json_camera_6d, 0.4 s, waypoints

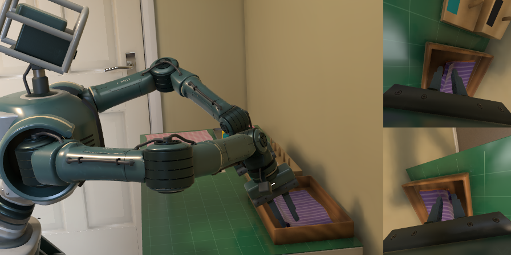R 225 212 1281, 46 85 27, -88 47 3, 22. L 205 161 1488, 45 85 27, 88 -47 -3, 22. Base. Camera 582, -6 -97 -25
{"right": {"position": [0.225, 0.212, 1.281], "rotation": [0.099, 0.257, -0.961, -0.884, 0.467, 0.033], "gripper": 0.022}, "left": {"position": [0.205, 0.161, 1.488], "rotation": [-0.101, -0.249, 0.963, 0.885, -0.465, -0.027], "gripper": 0.022}, "base": [0.000, 0.000, 0.000]}

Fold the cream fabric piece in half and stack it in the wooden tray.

{"right": {"position": [0.176, 0.153, 1.271], "rotation": [0.097, 0.252, -0.963, -0.945, 0.326, -0.010], "gripper": 0.022}, "left": {"position": [0.157, 0.102, 1.477], "rotation": [-0.099, -0.246, 0.964, 0.947, -0.321, 0.015], "gripper": 0.022}, "base": [0.000, 0.000, 0.000]}
